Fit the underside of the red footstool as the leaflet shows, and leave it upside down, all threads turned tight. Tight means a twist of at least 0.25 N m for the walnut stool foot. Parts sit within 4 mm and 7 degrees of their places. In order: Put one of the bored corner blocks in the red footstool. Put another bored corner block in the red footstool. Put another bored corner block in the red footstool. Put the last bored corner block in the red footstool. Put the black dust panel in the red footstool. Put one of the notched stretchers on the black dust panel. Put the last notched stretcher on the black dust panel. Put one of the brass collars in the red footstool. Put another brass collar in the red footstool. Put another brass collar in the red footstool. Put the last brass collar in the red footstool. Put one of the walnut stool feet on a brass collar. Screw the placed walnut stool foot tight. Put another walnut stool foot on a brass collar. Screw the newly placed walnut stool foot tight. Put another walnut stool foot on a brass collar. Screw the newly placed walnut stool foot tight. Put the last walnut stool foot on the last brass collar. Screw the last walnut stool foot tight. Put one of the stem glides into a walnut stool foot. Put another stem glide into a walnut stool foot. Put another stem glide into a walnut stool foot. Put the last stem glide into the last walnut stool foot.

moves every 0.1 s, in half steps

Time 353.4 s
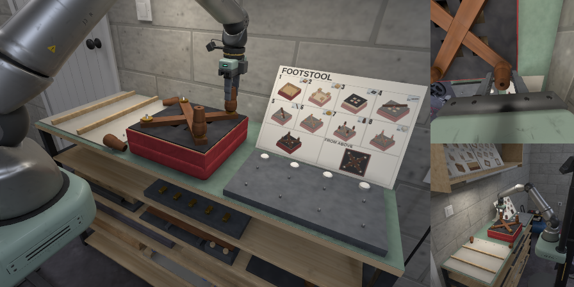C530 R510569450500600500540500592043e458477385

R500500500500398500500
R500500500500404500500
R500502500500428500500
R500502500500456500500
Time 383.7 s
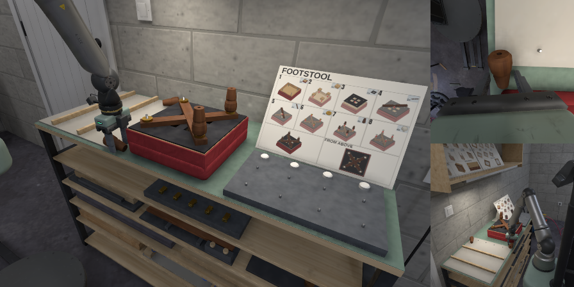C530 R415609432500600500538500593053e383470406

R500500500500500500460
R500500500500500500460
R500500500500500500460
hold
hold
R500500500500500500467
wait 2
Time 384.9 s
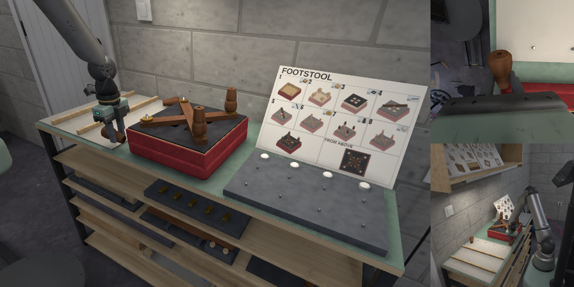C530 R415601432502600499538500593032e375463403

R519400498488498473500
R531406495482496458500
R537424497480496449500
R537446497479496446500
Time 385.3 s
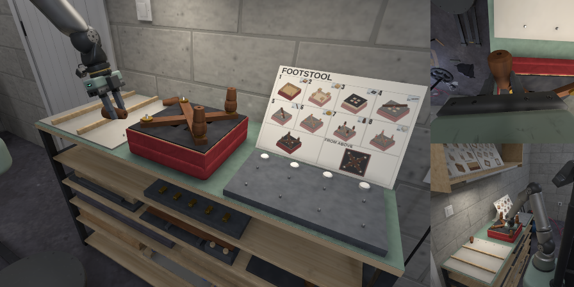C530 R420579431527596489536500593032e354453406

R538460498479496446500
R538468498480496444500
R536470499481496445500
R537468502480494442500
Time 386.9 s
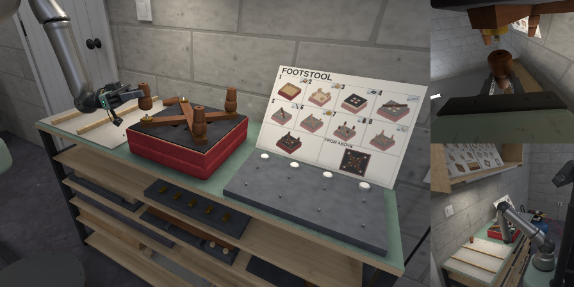C530 R444558431593474476525500597032e363487454

hold
R500510500
R499520497503500499500
R500520500
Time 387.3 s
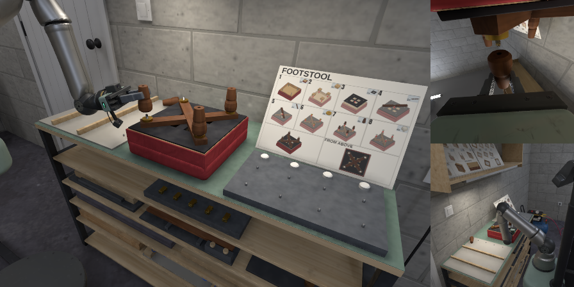C530 R444560431593474475525499597032e364489455

R500516500
R500512500
R500512500
R500514500
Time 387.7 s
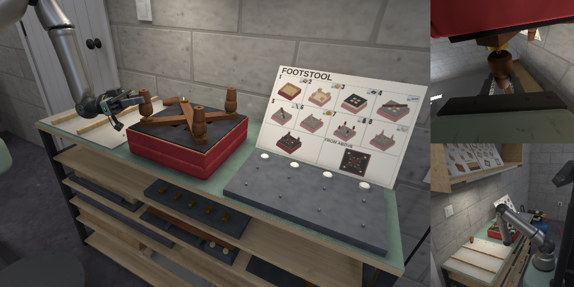C530 R444563431593474475525499597032e365492457

R500512500
R500506500
hold
hold
R500502500500500500516
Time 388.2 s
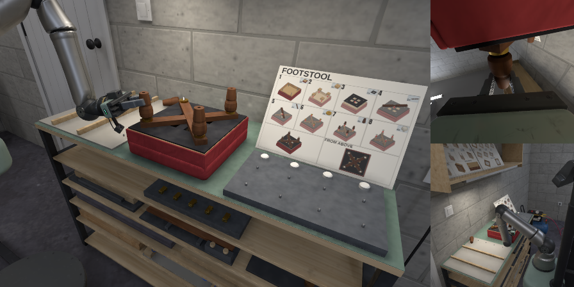C530 R444565431593474475525499597032e365493458

hold
hold
hold
R500500500503500512500
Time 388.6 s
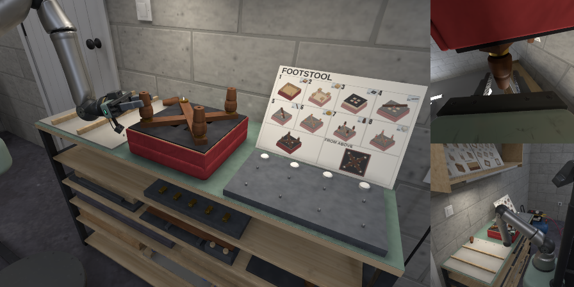C530 R444565431593474475525499597048e366494458

R503502499509500533500
R502502496512500545500
R501504498511498552500
R499506502513498552500
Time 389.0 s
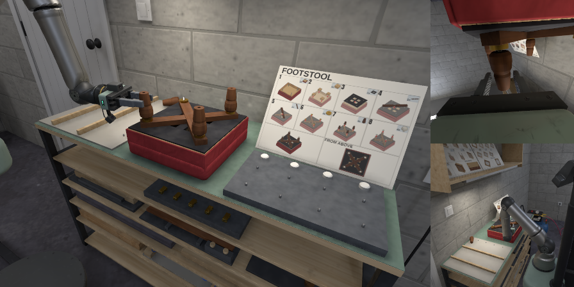C530 R444566431597506475525499597048e361476445

R500504500513498552500
R502504501511496552500
R498506499511498552500
R497506501511498552500
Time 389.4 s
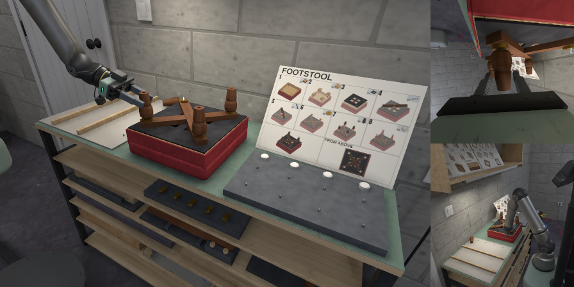C530 R444567431587545479524500597048e355461426

R497504501511496552500
R498504499510496549500
R499504502510496544500e501486459
R498504504508496539500e517490453
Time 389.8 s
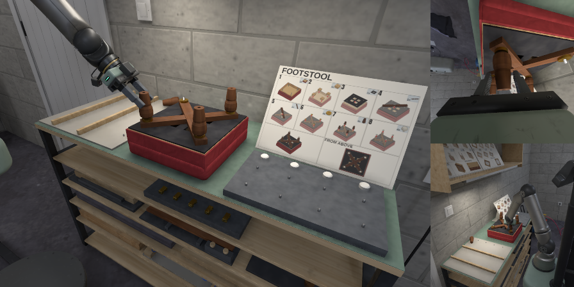C530 R444568431568572485522500598048e352455415

R497502501507496536500
R496504500507496538500
R496504500507496541500
R496506500508496545500
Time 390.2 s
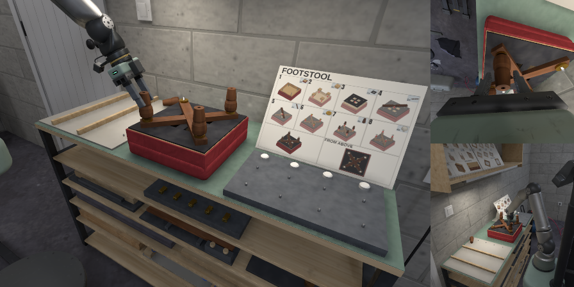C530 R443568431542591492519500598048e359455404

R493506501508496550500
R492504503509494553500
R492502503508494550500
R495502502505496531500
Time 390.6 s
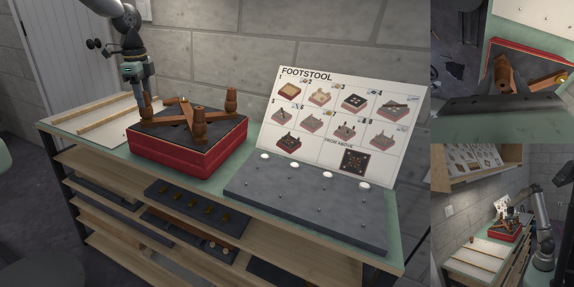C530 R442568432505600499515501599048e372460397

hold
hold
hold
hold
hold
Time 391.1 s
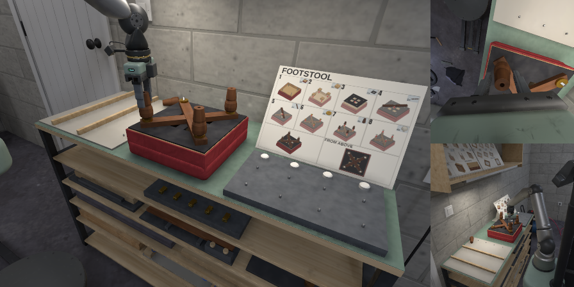C530 R442569432501600500515500599048e374461397

R500500500499500502460
R500500500500500500460
R500502500500500500460
R500500500500500500490
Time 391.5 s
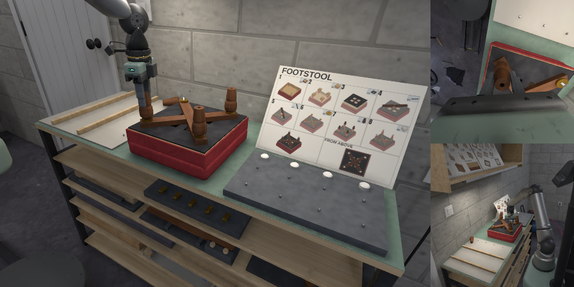C530 R442569432500600500515500599033e374461397

R500500500500516500490
R500500500500542500490
R500502500502568501500
R500500500500590500500
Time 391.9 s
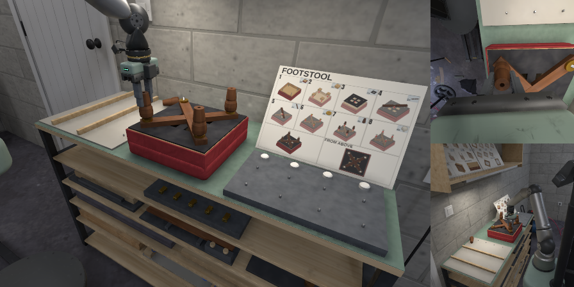C530 R442569432500600500552500586033e373461399

R500500500500600500500
R500500500501602498500
R500500500501604498500
R500500500501604498500
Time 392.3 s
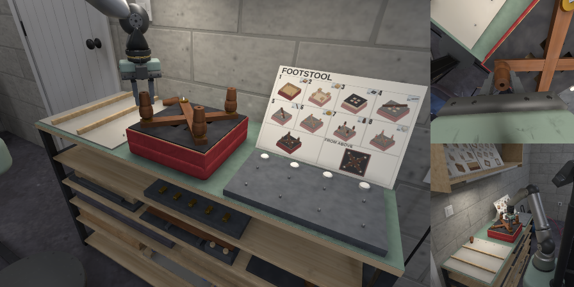C530 R442569432500600499597500523033e371461404

R500500500501604498500
R500500500501602498500
R500500500501602498500
R500500500501602498500
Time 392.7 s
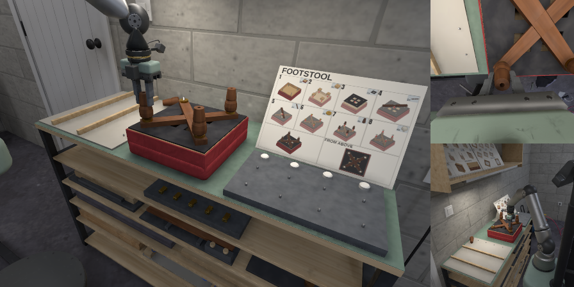C530 R442569432500600500584500446033e369461409

R500500500501604498500
R500500500498604499500
R500500500498602499500
R500500500500602500500
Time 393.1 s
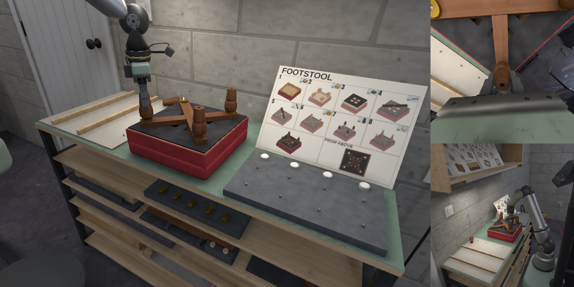C530 R442569432500600500520500402033e368461414

R500500500500604500500
R500500500498602499500
R500500500498602499500
R500500500500604500500
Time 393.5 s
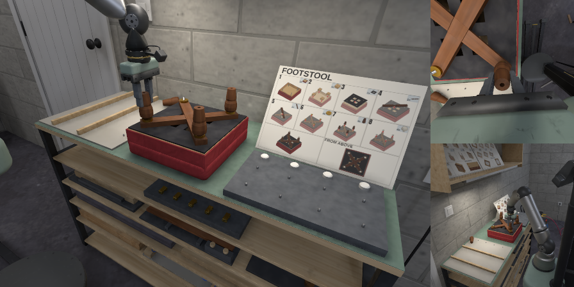C530 R442569432500600500452500412033e366462419

R501500498500602500500
R501500498500602500500
R500500500500604500500
R500500500500604500500
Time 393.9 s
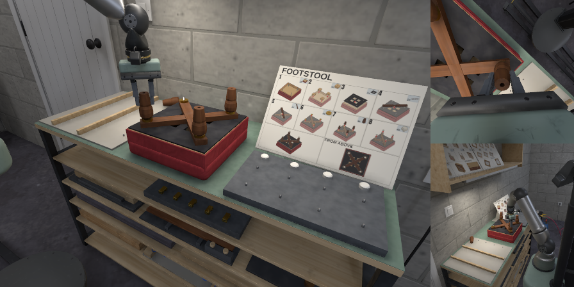C530 R442569432500600500401500483033e364464425

R500500500500602500500
R501500498500602500500
R501500498500592500500
R500500500500572500500
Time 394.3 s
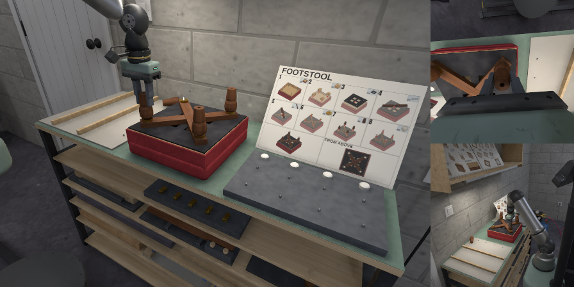C530 R442569432500600500415500553033e362467432

R500500500500546500500
R500500500500520500500
hold
hold
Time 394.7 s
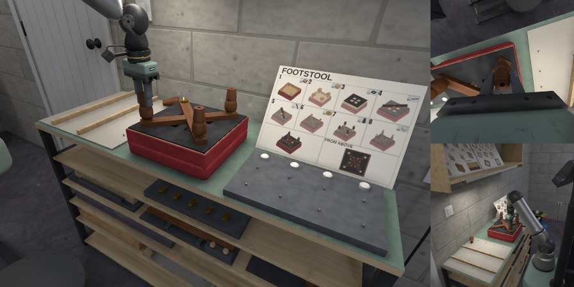C530 R442569432500600500424500565033e361468434

R500500500500500500510
hold
hold
hold
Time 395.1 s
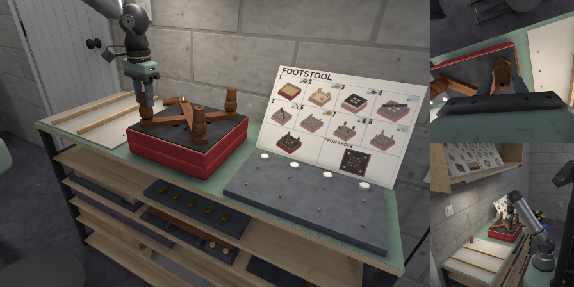C530 R442569432500600500424500565043e361468434

R500500500500494500500
R500500500500464500500
R500500500500430500500
R501498498498410499500
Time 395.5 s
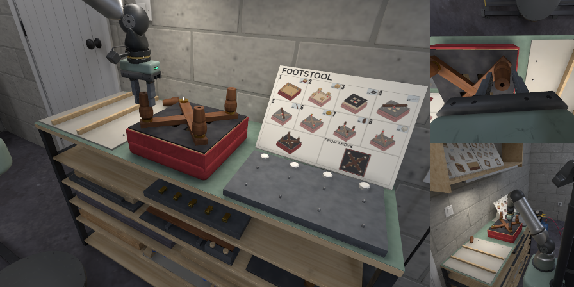C530 R442569432500600500409500541043e362467431

R500498500498400499500
R500500500499396502500
R501500498499396502500
R500500500500398500500
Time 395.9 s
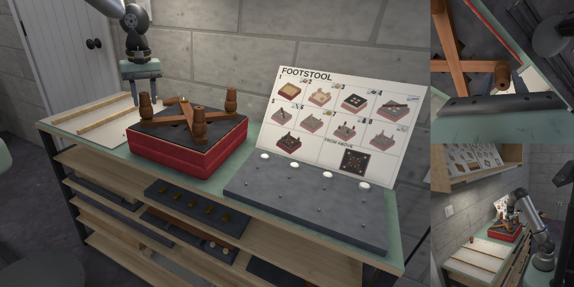C530 R442569432500600500411500455043e364464424

R499500502500398500500
R500500500500398500500
R500500500500396500500
R500500500500396500500
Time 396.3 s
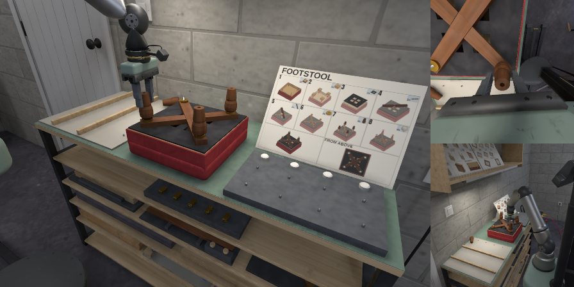C530 R442569432501600500470500405043e366462418

R500500500499398502500
R501500498499398502500
R500500500500398500500
R500500500500398500500
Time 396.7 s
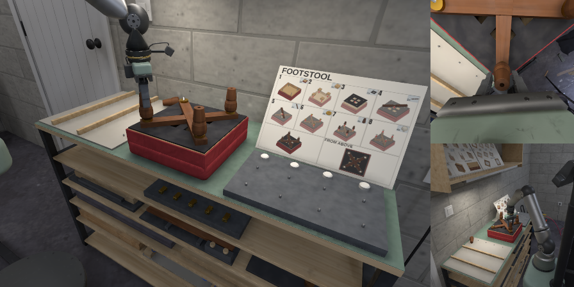C530 R442569432500600500538500407043e368461413

R500500500500396500500
R500500500500396500500
R500500500500398500500
R500500500500398500500
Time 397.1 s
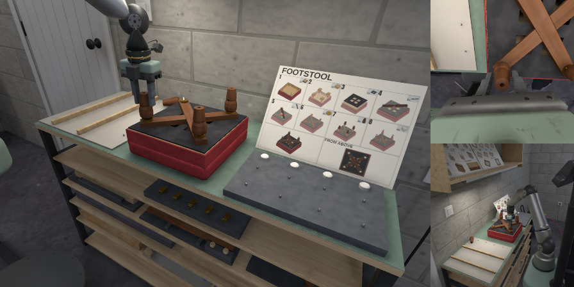C530 R442569432500600500596500472043e370461407

R500500500500396500500
R500500500500398500500
R500500500500398500500
R500500500500398500500
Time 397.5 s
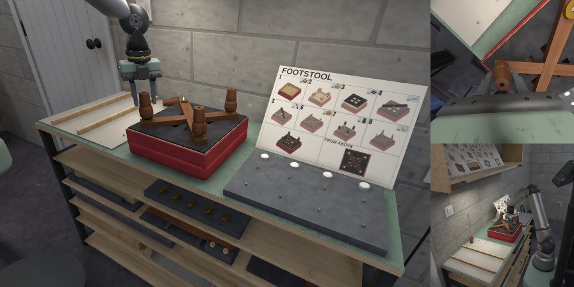C530 R442569432500600500587500550043e372461402

R500500500500398500500
R500500500500396500500
R500500500500402500500
R500500500500426500500
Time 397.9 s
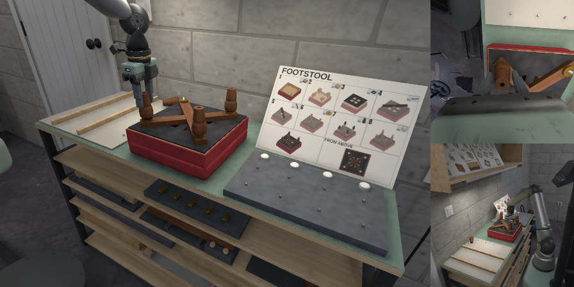C530 R442569432500600500529500596043e374461397

R500502500500452500500
R500502500500476500500
hold
hold
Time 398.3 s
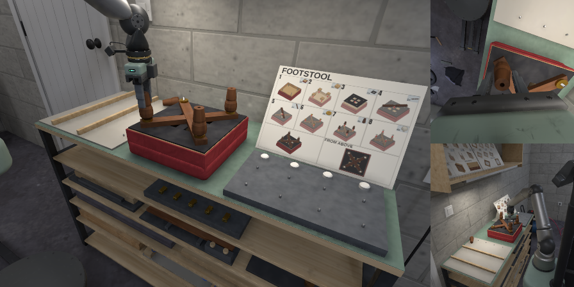C530 R442569432500600500513500599043e375462396

R500500500500502500460
R500500500500500500460
R500500500500500500466
hold
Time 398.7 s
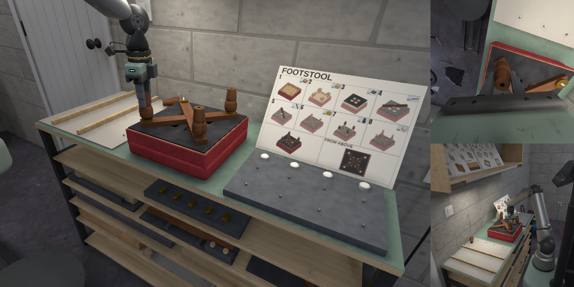C530 R442569432500600500514500599033e375462396

R500500500500506500500
R500500500500530500500
R500500500500556500500
R500500500500580500500
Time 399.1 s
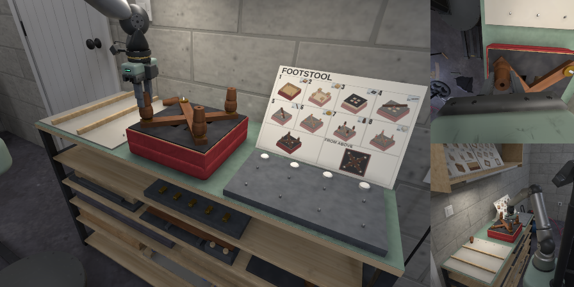C530 R442569432500600500544500590033e374461397

R500500500500596500500
R500500500500602500500
R500500500500602500500
R500500500500602500500
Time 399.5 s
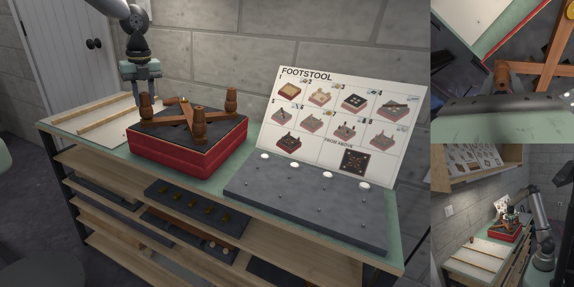C530 R442569432500600500594500533033e372461402

R500500500500602500500
R500500500500604500500
R500500500500604500500
R502500501500602500500
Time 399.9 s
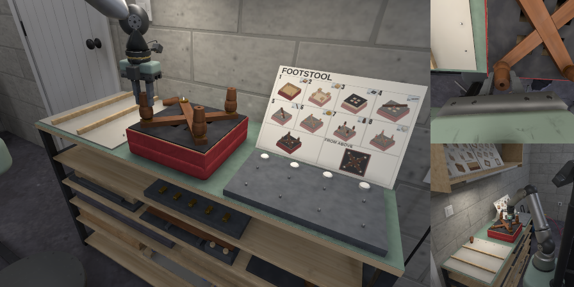C530 R442569432500600500589500455033e370461407

R502500501500602500500
R502500501500604500500
R502500501500604500500
R502500501500602500500
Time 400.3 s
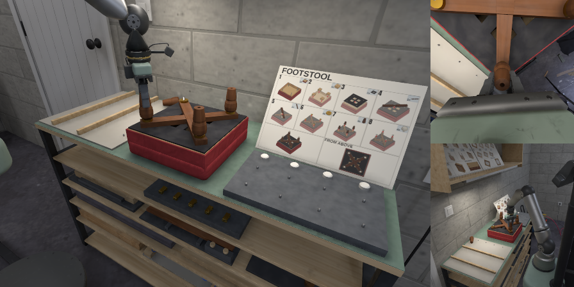C530 R442569432500600500530500405033e368461412

R502500501500602500500
R502500501500604500500
R503498499498604499500
R503498499498602499500
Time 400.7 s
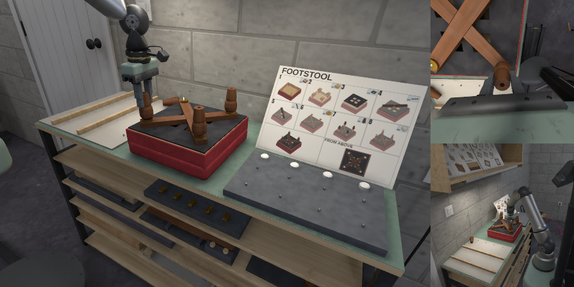C530 R442569432500600500452500412033e366462418

R503498499500602500500
R501498498500604500500
R501498498498604499500
R501498498498604499500
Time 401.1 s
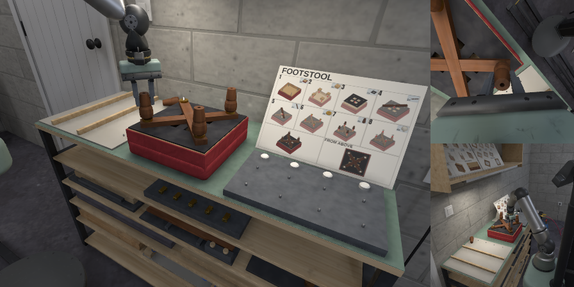C530 R442569432500600500404500473033e365464424

R501498498498602499500
R501498498500602500500
R501498498500600500500
R501498498500584500500
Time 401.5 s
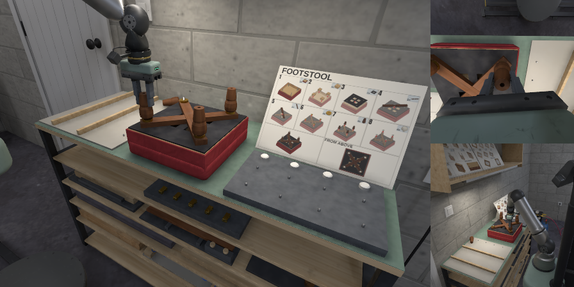C530 R442569432500600500412500547033e363467431

R501498498498562499500
R501498498498534499500
hold
hold
